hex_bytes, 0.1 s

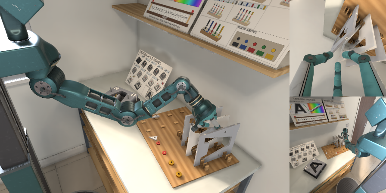R 304 603 704, 54 81 23, -39 0 92, 29, tips 0 -23 152, 20 11 153, -19 11 153. Base. Camera 1713, 0 55 83, 100 -1 0

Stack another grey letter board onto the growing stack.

800800800800800800CD4800800800800800800800800800800800800
